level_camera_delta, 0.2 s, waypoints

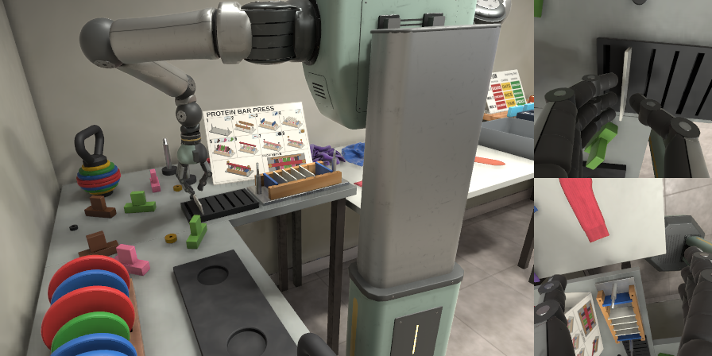R 425 287 1251, 0 100 1, 28 1 -96, 126, tips 0 -75 145, 23 74 147, 0 74 147, -23 74 147. L -249 455 1018, -5 100 -2, 91 5 41, 13, tips 0 16 145, 23 -15 147, 0 -14 147, -23 -15 147. Base. Camera 548, -2 39 92, 100 4 0

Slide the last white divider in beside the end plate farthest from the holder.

R500500500500500500500 L499508499500500501500i500500500m500500500r500500500 B500500500
